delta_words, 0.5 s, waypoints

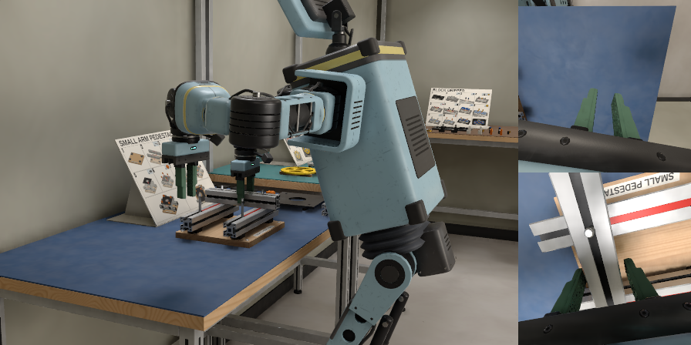R -38 429 1971, 0 100 0, -42 0 -91, 54. L -166 313 1491, 0 100 0, -62 0 -79, 22. Base. Camera 525, 0 17 98, 100 -1 0

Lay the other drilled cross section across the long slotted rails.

R right 5 up 45 away 6 cw 13 open 7 L right 0 B500500500
